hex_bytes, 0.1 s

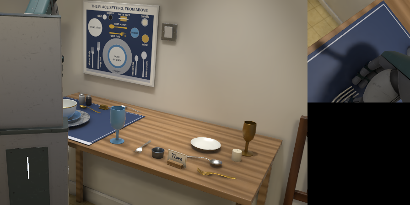R -510 548 1676, -24 80 -55, 31 60 73, 30, tips 15 26 124, 21 68 125, 4 72 126. Base. Camera 583, 2 29 96, 100 -6 0

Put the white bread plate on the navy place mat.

7FF77D73A800800800B538008008008008008007FF7CB7FF800800800
